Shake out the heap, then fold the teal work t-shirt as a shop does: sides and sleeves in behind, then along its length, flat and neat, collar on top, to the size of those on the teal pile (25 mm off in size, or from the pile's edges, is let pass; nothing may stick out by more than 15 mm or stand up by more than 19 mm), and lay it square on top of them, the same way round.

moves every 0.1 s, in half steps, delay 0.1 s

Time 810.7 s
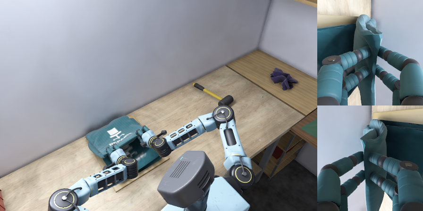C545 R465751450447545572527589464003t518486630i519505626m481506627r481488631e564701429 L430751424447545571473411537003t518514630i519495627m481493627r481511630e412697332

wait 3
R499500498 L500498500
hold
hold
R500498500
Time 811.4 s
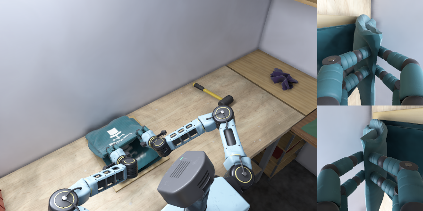C545 R465751450447545572527589464003t518486630i519505626m481506627r481488631e564702429 L430751424447545571473411537003t518514630i519495627m481493627r481511630e412697332

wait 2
R501498497
hold
R502500495 L501500497
R506502493 L504504494
R508508490 L507508490
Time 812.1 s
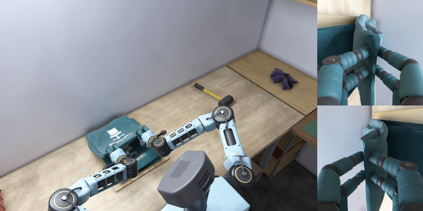C545 R465751450447545572527589464003t518486630i519505626m481506627r481488631e564702429 L430751424447545571473411537003t518514630i519495627m481493627r481511630e412697332

R513512485499500498500 L511514486
R516518482i500477486 L516518482
R519522480 L519522478
R520524477 L520524477
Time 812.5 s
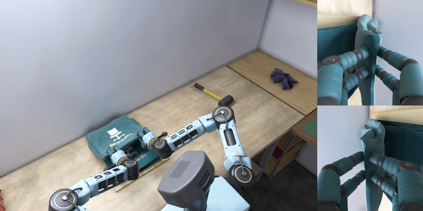C545 R467753449447546572527589464003t518486630i519505626m481506627r481488631e565702429 L431753423447545571473411537003t518514630i519495627m481493627r481511630e412698333

R520526477 L520526477499500498500
R520526477 L520526477
R520526477e503508501 L520528476e504508509
R520526476497500499500e503506501 L520528476
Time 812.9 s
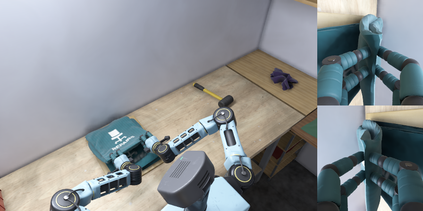C545 R470757445447546572527589464003t518486630i519505626m481506627r481488631e566705430 L434757419447546571473411537003t518514630i519495627m481493627r481511630e412700334

R518526476e496496500 L520526476
R518526476e486482498 L518526476
R517526475e471462494 L519526478
R518528476e463450491 L518528476499500498500
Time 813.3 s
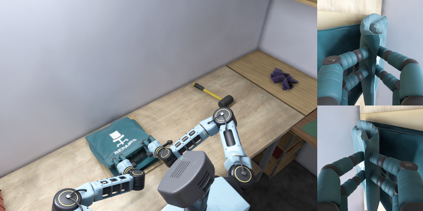C545 R473762442448547571528589463003t518486630i519505626m481506627r481488631e565705430 L437762416447546571473411537003t518514630i519494627m481493627r481511630e412702335

R516528477e455448488 L518530476
R516528477e451450485 L516528477
R518526476e450454483 L517528479
R518528476e450460483 L519528478
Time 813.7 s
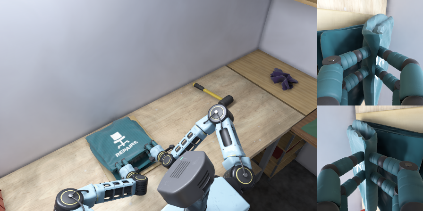C545 R475767438447547571528588462003t518486630i519505626m481506627r481488631e559697428 L440767412447546571472411537003t518514630i519494627m481493627r481511630e413705336

R517526479e449466479 L518528476
R515526480e451472480 L517526479
R514522483499500498500e459478482 L514522483
R509516487e470486487 L509516487
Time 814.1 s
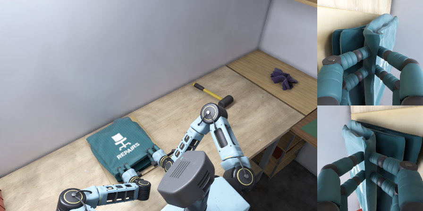C545 R478772435448547571528588462003t518486630i519505626m481506627r481488631e550691425 L443772409447547571472411537003t518514630i519494627m481493627r481511630e414708338

R507510490e478492490 L507512490
Re489496494
R503502497
hold
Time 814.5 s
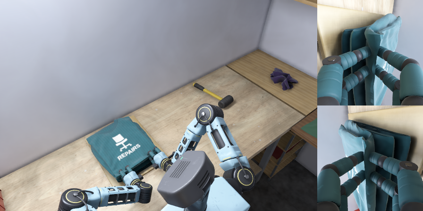C545 R479774433448547571528588462003t518486630i519505626m481506627r481488631e546689423 L444774407447547571472411537003t518514630i519494627m481493627r481511630e414709339

hold
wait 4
L501498497499500498500
Rt500521489i500478487m500477486r500532479 Li500523487m500523486r500469481
Rt500519490i500481489m500480488r500530482 Lt500480491i500520489m500521488r500471483
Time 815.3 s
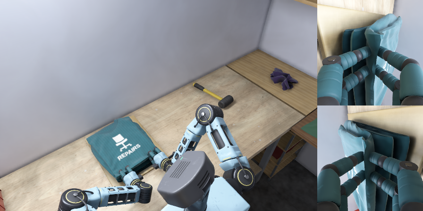C545 R479774433448548571528588462003t518486630i519505626m481506627r481488631e546689423 L444774407448547571472412538003t518514630i519494627m481493627r481511630e414709339

Rt500519491i500482490m500481489r500528483 Lt500481491i500519490m500520489r500473484
R503498497498500501500t500514494i500488495m500487494r500522489 L503498497497502499500t500485494i500513494m500514493r500479489
R503498497497500499500t500503499i500503502m500502501r500506497e515506509 Lt501497498i500498501m500499500r500495497
Rt500495501i500513505m500511504r500494500 Lt501504500i500488503m500489503r500507500
R503498497t500493501i500515504m500514503r500491500 L503498497497500499500t500507501i500485504m500486504r500510501
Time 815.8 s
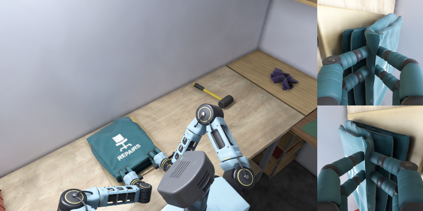C545 R479774433448548571528588461005t518486630i519507627m481508628r481487631e547689423 L444774407448548571471412539005t518514630i519493628m481492628r481511631e414709338

R503498497499498498500t500489501i500518503m500517502r500487500 L503498497t500511501i500483503m500483503r500514501
R503500497497500499500t500494500i500512501r500492500 L505500496497500497500t500507501i500484503m500484503r500509501
R504500494497500497500t500496500i500513501m500515501r500495500 L506502493496500495500i500483502m500483502r500505500
R507502492494500496500i500513501m500514502e516504506 L507502492494500496500t500501500i500484501m500484501
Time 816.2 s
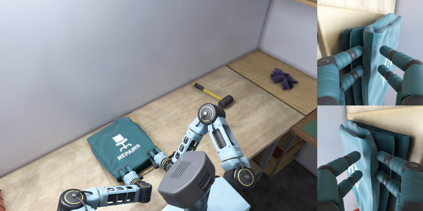C545 R480773432448549570529587461025t518477631i519518630m481518630r481477631e548689424 L445773407449549570471413540026t519524631i519482630m481482630r481523631e414708338

R511500486493500494500i500512501m500514502 L511502486493500494500i500485501m500485501
R515500480493500494500t500499500i500512501m500513502 L513500481493500494500t500501500i500487501m500487501r500501500
R518500476493500494500 L516498477493500494500i500496501
R519496474494500496500i500504501m500506501r500499500 L517494475494500496500t500498500i500501500m500501500r500498500
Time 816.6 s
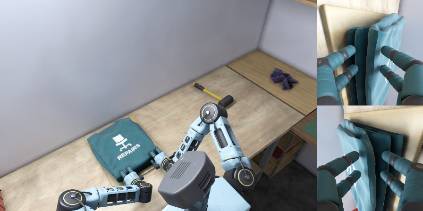C545 R481774430450553569531585458036t518476631i519528631m481528631r481476631e550689425 L446774405450553569468415543041t519525631i519468631m481469631r481524631e413708337

R519494474494500496500i500496500m500495500 L519492474494500496500t500495498i500510498m500511498r500492498
R516492477493500494500t500498500r500498500 L516492477494500496500t500502500i500505500m500505500r500502500
R511490486493500494500i500495500m500494499 L510490484493500494500i500505500m500505500
R507486492491500495500t500497500i500499500m500498499r500497500 L505486491491500495500t500507501i500499501m500499501r500508501
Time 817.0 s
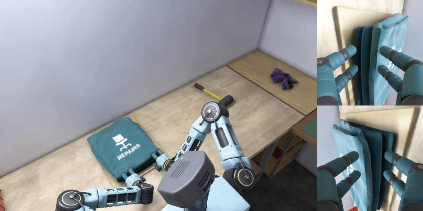C545 R484773427451556566533583455039t518475631i519530631m481530632r481475631e552688425 L449773401452557567466418546034t519522630i519472631m481472631r481521630e413708337

R505478497490500493500r500497500e530482499 L500478496490500493500t500504500i500499500
R505468502490500493500t500497500i500503500m500503500r500496500e545488502 L498468496490500493500t500504500i500497500m500497500r500505500
R504456505490500493500t500497500e556492503 L497456497490500493500
R505448506492500493500t500496500i500504500m500504500r500496500e563496504 L494448496492500493500t500504500i500496500m500496500r500504500
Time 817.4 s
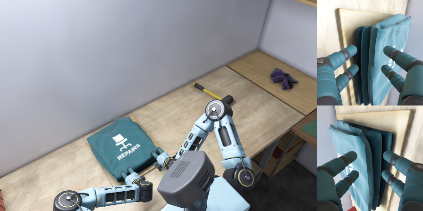C545 R485770426453562563536579450041t518472631i519528631m481528631r481472631e557685424 L449770400454562563464422550041t519529631i519471631m481471631r481528631e412705334

R506442508492500493500e565498503 L492442497492500493500
R507440510490500492500t500496500i500504500m500504500r500496500e564500501 L489440496490500493500t500504500i500496500m500496500r500504500
R507442510490500493500 L488440497490500493500
R507444510490500493500t500496500i500504500m500504500r500495500 L488444497490500493500t500504500i500496500m500496500r500505500
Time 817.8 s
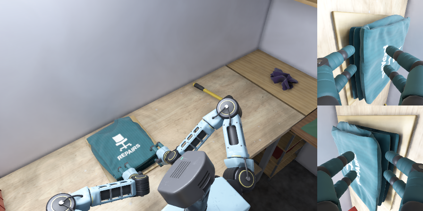C545 R486761427456567560540574446048t518468631i519532631m481532631r481468631e568685425 L448761399457567560460426554048t519533631i519468631m481468631r481532631e409700330

R505448511493500494500 L487446500492500493500
R502450514493500494500t500496500i500505500m500505500r500495500 L485450500493500494500t500504500i500495500m500495500r500505500
R498452519493500494500 L481452507493500494500r500503500
R494454525493500494500t500496500i500505500m500505500r500496500 L476454511493498494500t500504500i500495500m500495500r500504500
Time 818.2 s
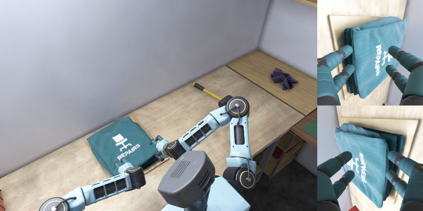C545 R487752429458571556542570443056t518464631i519536631m481536631r481464631e575682423 L446752399460572557458430558056t519537631i519464631m481464631r481536631e408695324

R490452531493500494500r500497500 L473454517493500494500
R487454534493500494500t500496500i500504500m500504500r500496500e506484489 L468454521494500496500t500504500i500496500m500496500r500505500
R485454540493500494500i500503500m500503500e502484490 L463454526494500496500i500497500e500482487
R481454544493500494500t500496500i500504500m500504500r500495500 L461454529494500496500t500504500i500496500m500496500r500505500e503482492
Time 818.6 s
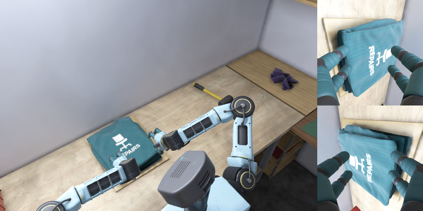C545 R485745434460575553545566440065t518460631i519540631m481540631r481460631e578680421 L441745402462575553456434561065t519540631i519460631m481460631r481540631e407693321

R479454549493500494500t500497500 L458456533493500494500r500503500
R478456552493500494500t500496500i500504500m500504500r500495500 L455456536493500494500t500504500i500496500m500496500r500504500
R478460552494500496500r500497500 L455460536
R477462550495500498500t500497500i500504500m500504500r500497500 L457462535496500495500t500503500i500496500m500496500r500503500
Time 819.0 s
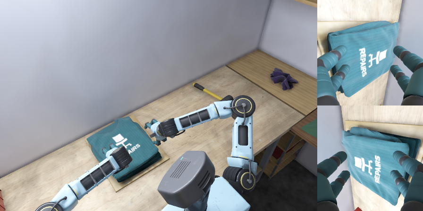C545 R482737442463579550547562437072t518456631i519544631m481544631r481456631e577678420 L434737407464579550454438564072t519544631i519456631m481456631r481544631e407690320

R479468545497500497500 L462468533497500497500
R481472540497500497500t500498500i500503500r500498500 L467472528497500497500t500502500r500502500
R486476531 L471476524497500499500
R490482527497500499500m500501500 L477480517i500499500
